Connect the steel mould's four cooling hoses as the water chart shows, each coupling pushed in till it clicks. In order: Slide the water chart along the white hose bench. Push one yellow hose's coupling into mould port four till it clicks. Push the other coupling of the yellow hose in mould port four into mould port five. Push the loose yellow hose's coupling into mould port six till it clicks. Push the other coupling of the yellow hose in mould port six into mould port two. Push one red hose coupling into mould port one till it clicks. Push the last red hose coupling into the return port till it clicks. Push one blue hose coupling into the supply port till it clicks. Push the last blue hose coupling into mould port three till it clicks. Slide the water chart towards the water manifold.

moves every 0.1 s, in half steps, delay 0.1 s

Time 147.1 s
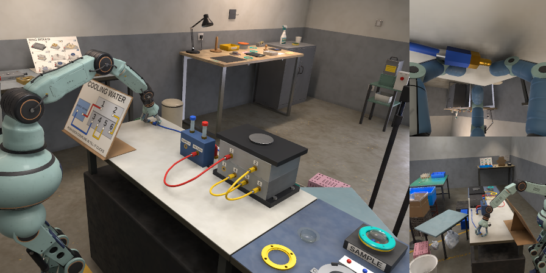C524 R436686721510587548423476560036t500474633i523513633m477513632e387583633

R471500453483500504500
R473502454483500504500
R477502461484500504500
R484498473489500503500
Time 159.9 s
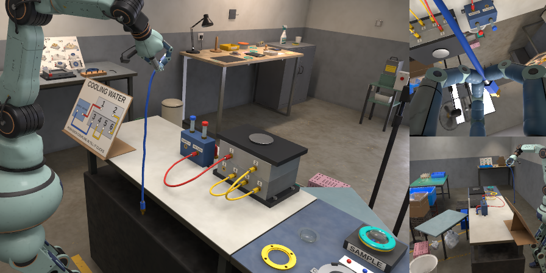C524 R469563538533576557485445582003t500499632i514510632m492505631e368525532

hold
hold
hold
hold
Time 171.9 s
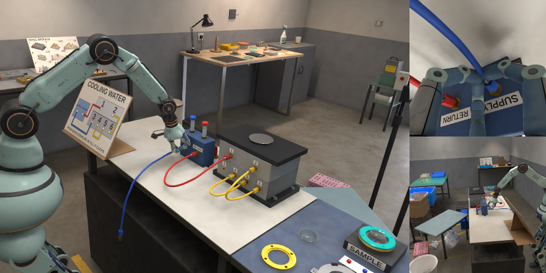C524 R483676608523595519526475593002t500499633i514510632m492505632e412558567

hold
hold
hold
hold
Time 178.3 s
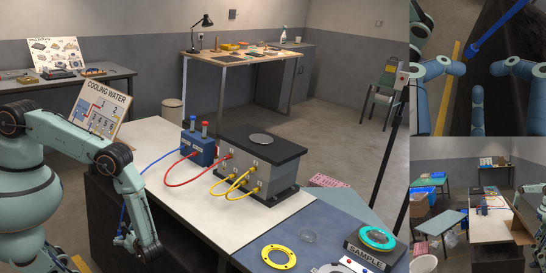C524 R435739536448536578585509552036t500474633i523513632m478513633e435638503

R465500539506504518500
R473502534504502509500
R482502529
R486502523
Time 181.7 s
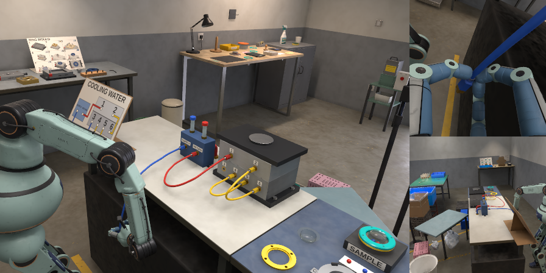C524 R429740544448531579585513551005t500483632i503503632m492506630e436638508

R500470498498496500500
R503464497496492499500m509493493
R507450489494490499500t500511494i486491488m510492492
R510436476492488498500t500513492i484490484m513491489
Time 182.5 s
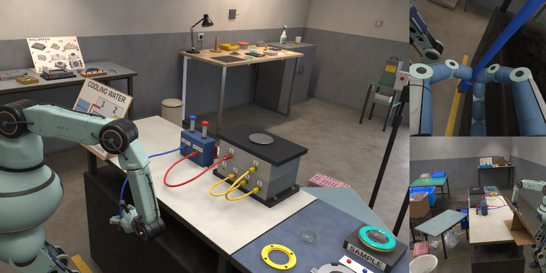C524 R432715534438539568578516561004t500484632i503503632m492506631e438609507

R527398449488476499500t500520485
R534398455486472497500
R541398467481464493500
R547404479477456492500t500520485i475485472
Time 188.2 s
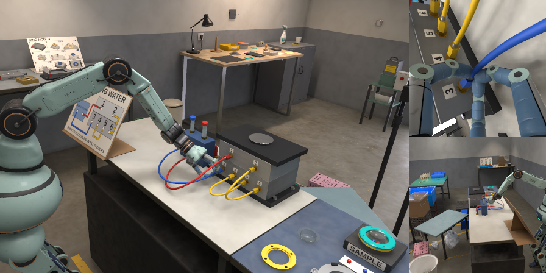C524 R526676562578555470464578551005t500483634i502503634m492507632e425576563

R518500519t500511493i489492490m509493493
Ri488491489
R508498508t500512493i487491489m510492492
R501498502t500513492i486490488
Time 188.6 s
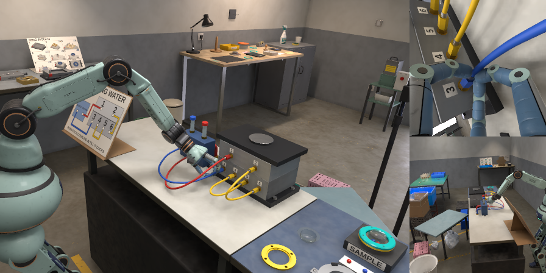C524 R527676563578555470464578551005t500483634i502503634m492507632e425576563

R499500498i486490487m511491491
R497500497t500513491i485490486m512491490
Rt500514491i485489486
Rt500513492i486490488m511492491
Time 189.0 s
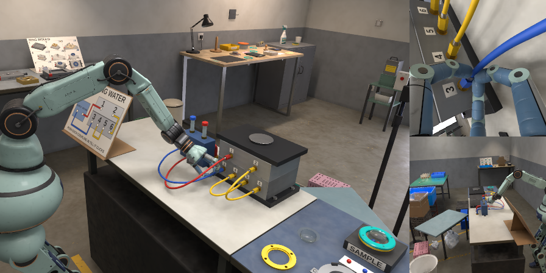C524 R526676562578555471463578550005t500483635i502503634m491506632e425575563

Rt500510493i489492490m509494493
Rt500511493
Rt500509494i491493492m507495495
Rt500504496i498497495m502498497
Rt500495498i512505499m492504500
R496498499t500489498i522511499m485508500
R495498497t500488499i523511500m485507501
R492496498t500492500
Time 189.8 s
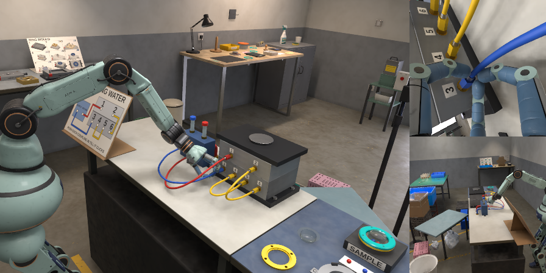C524 R526676562578555471464578550026t500476633i515509633m482511632e425575563

R488496497t500497500i506503500
R480490499
R469484500t500501500
R458474504501502502500
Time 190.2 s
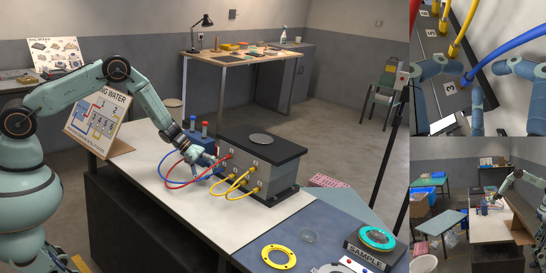C524 R522675562578555471463578550042t500471633i525514633m475514633e423571563

R449464508501506502500
R444442517501506502500
R445422523
R445408529
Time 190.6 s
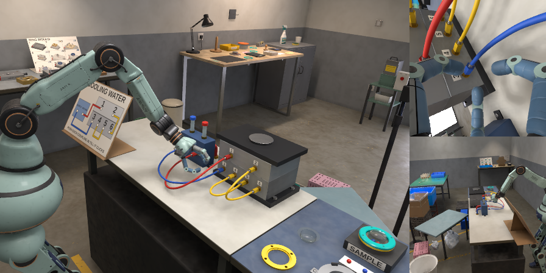C524 R511664564577557470464577552041t500472633i525514633m475514633e413558564

R445404531500502502500
R442404535499504504500
R436408539501508504500
R431418544504514507500
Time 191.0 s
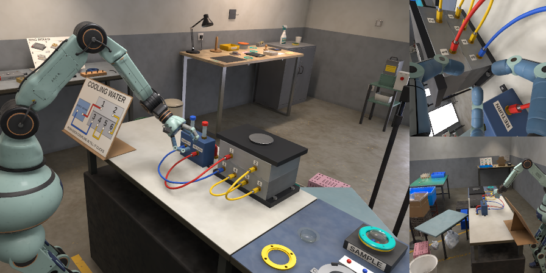C524 R498644571575558468464577553041t500472633i525514633m475514633e397543562

R426426549505520512500
R422438554507526514500
R417446557510530517500
R415454557512534519500
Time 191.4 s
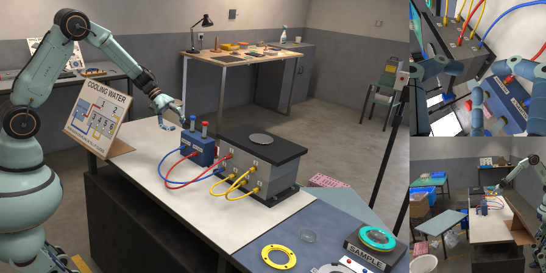C524 R480629582564565460467571563041t500472633i525514633m475514633e385537563

R415460557513536520500
R415462559516536519500
R415462559516536517500
R415462559516536517500
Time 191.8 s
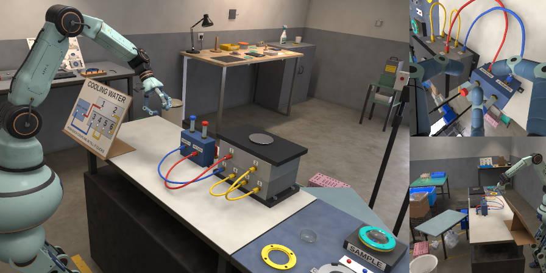C524 R458619596541579454479557579041t500472633i525514633m475514633e380535565

R415462559519536515500
R415464559519536513500
R417466559519536513500
R418472564522536512500
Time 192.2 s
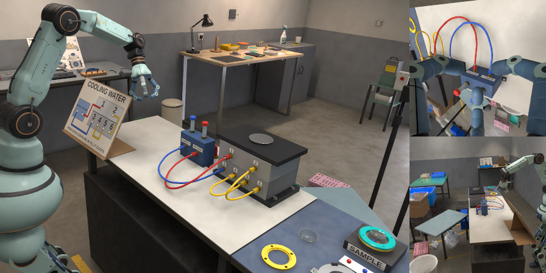C524 R441612607524587457494546589041t500472633i525514633m475514633e377535567

R421480569522536510500
R423486575525538508500
R426494580525538508500
R431502586523536506500
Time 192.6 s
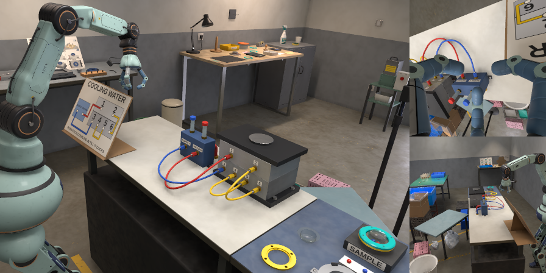C524 R424608622509594468517530594041t500472633i525514633m475514633e374536570

R434510588524536504500
R438514589524536502500
R440516590525536500500
R438518589525536498500
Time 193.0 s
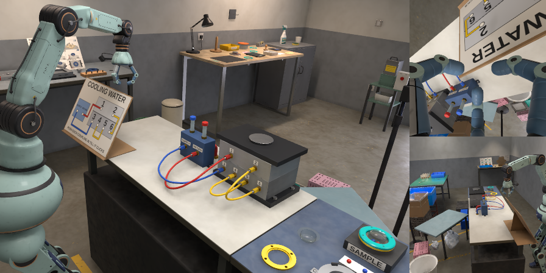C524 R409611642501599483542515590041t500472633i525514633m475514633e372538576

R440516588524534496500
R444516581522530495500
R454514569519526497500
R466510551515520498500
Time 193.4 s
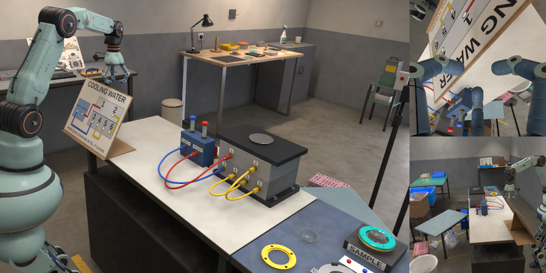C524 R397614660502600498562500578041t500472633i525514633m475514633e368540580

R477506535509514498500
R487502517504508499500
hold
R500500500
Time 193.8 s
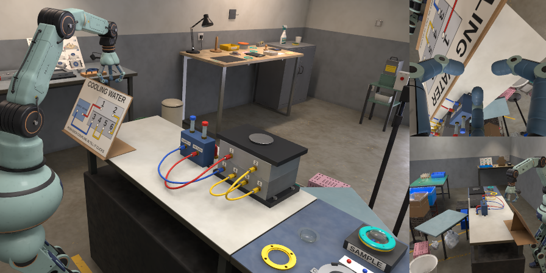C524 R393615666504600503569495572041t500472633i525514633m475514633e367541582

hold
R500504500
R495516497497500505500
R490528491491500510500
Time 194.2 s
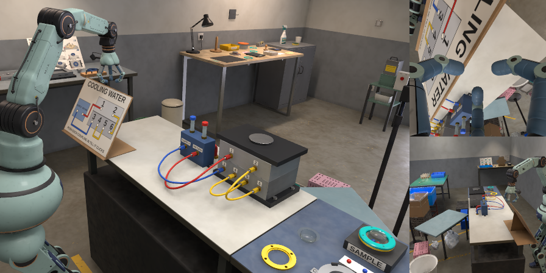C524 R392617666502600503569497572041t500472633i525514633m475514633e367541582

R488536489489500512500
R487540486487502511500
R487536486489502510500
R488530489492500508500
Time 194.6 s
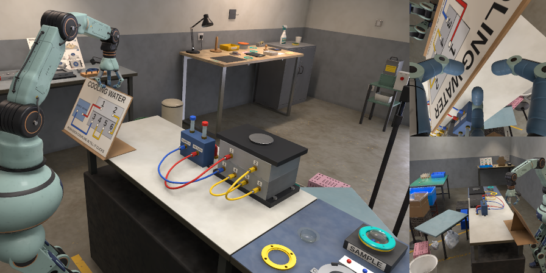C524 R390624663495600495570507571041t500472633i525514633m475514633e369544586

R494518492
hold
R500500500500500502500
hold
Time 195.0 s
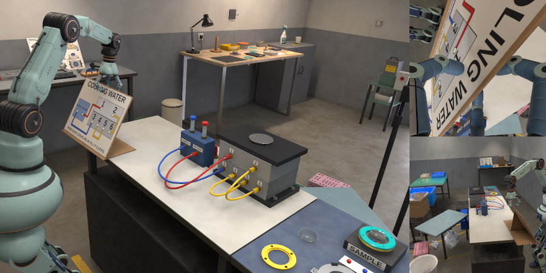C524 R388627662492599492569512571041t500472633i525514633m475514633e369545587

R500500500
Rt500505500i496498500m505498500
hold
Ri496498500m504498500
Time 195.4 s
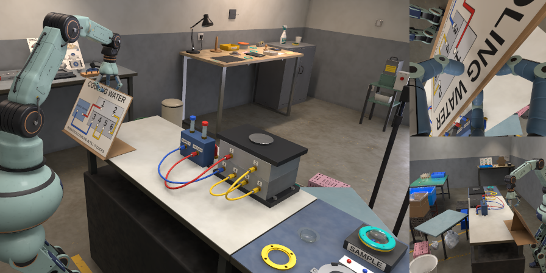C524 R388627662491599492569512571037t500474633i523513633m477513633e369545587

Rt500503500i496497500m504497500
Ri496497500m504497500
Rt500503500i496497500m504497500
Rt500503500i495498500m505498500
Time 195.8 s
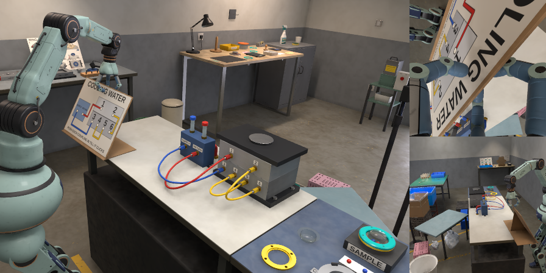C524 R388627662491599492569512571027t500478633i519510633m482510633e369545587

Rt500504500i495498500m505498500
Rt500504500i495498500m505498500
Rt500504500i496497500m504497500
Rt500504500i496497500m504497500
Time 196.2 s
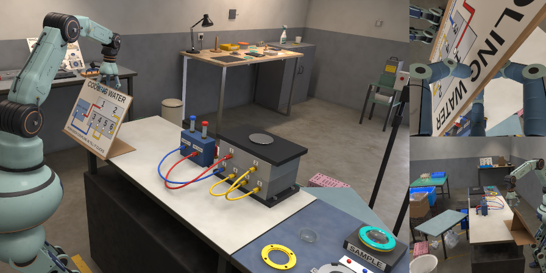C524 R389627662491599492569512571015t500483633i513508633m488507633e369545587

Rt500504500i495497500m505497500
Rt500505500i495497500m505497500
Rt500500499i495497499m505497499
Rt500499499i495496499m505496499
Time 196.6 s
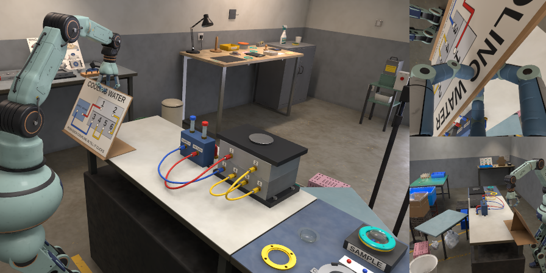C524 R389627662491599492569512571007t500486634i509506634m491506634e369545587

Rt500505497i494496495m506496495
Rt500514492i486491486m514491486
Rt500520486i479487476m522487476
Rt500521484i477486473m523486473
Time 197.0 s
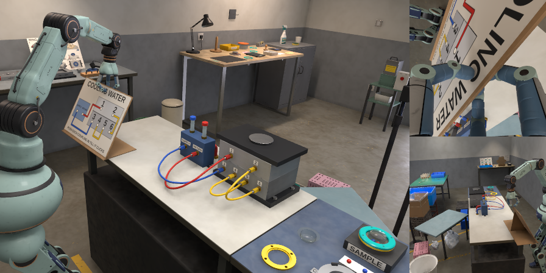C524 R388627662491599492569512571003t500487632i506505632m495505633e369545587

hold
Ri478485475
hold
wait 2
R513500489
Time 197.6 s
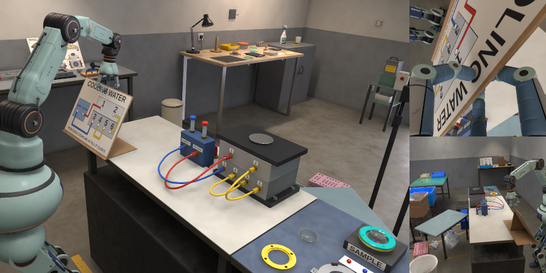C524 R388627662491599491569513571002t500488632i506505632m495505632e370545587

R529500474
R547500460
R560500451
R566500443500502498500
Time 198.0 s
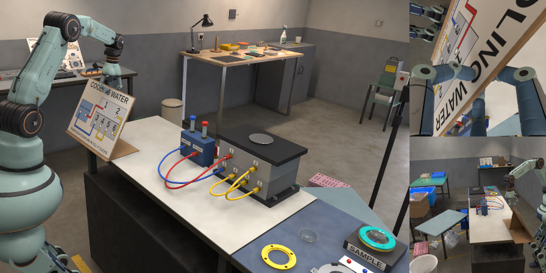C524 R398627654490599491570513571002t500488632i506505632m495505632e373542582

R571500440
R574500438
R571500440
R571500440500500498500
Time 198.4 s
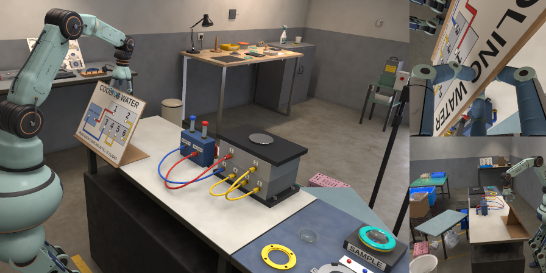C524 R411627642490599491570513570002t500488632i506505632m495505632e377539575

R571500440
R571500440
R571500440500502498500
R571500440
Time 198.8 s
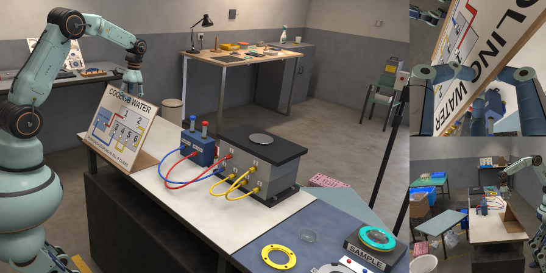C524 R427627629490599491571513569002t500488632i506505632m495505632e382539570

R571500440
R571500440
R571500440
R571502440
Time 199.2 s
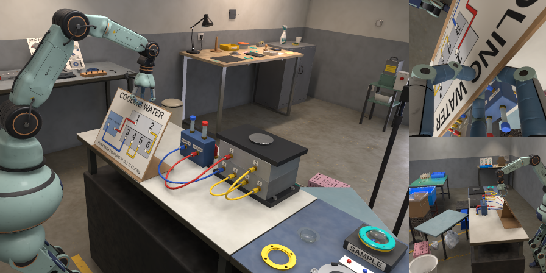C524 R442627615490599491572513569002t500488632i506505632m495505632e388539565

R571502440501502496500
R565500446
R556500452
R542504465
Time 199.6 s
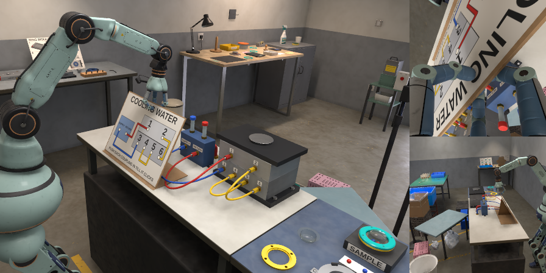C524 R457627603490599492572513568002t500488632i506505632m495505632e394542562

R524508477
R511508490
R502504499502500499500
hold
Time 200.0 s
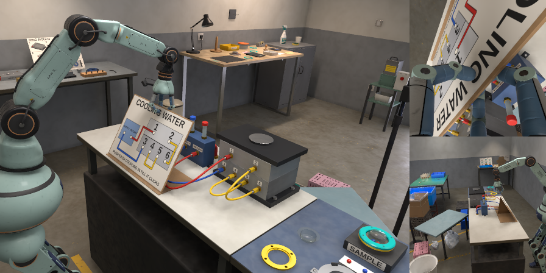C524 R462628599491599492573512568002t500488632i506506632m495505632e396542561

hold
R501504502t500518486m522485475
R501504504t500511491i487490484m513490484
R501502504t500495498i505500496m495501496
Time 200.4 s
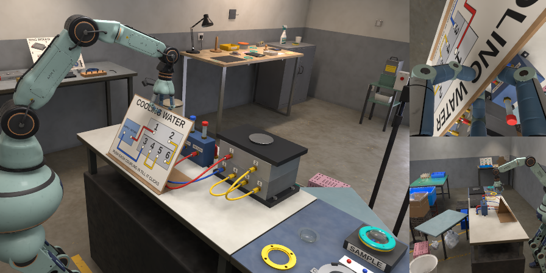C524 R462628599491599492573512568003t500488631i506506632m495505632e397543562

Rt500484502i519509500m481509500
R501498502t500482503i522510502m478510502
R501494502i520510503m482509503
R503490503t500495500i509504501m492504501
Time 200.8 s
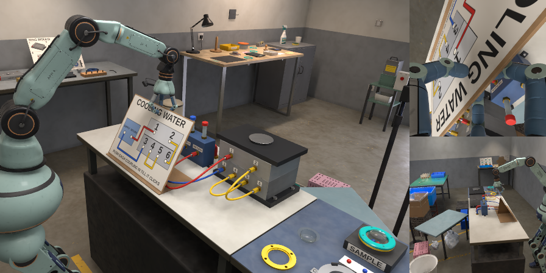C524 R463628599491599492572512568038t500472633i523513632m478513632e397543562

R505486505i501501500m498501500
R508478508
R510468511500500502500
R513458514
